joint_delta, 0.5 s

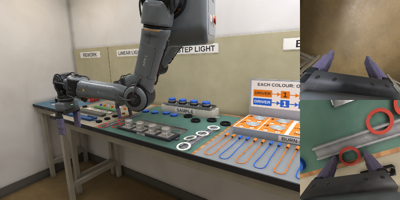R joints 34 9 15 40 6 -84 5, 538 -401 16, -16 6 -98, 46 89 -2, 80. L joints 12 -3 -2 91 -11 -104 13, 500 199 132, 0 0 -100, 0 100 0, 94. Torso joints 570. Base. Camera -195 994 450, 36 -91 -21, -93 -35 -6

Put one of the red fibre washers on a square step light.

R500500500500500500500479 B500500500
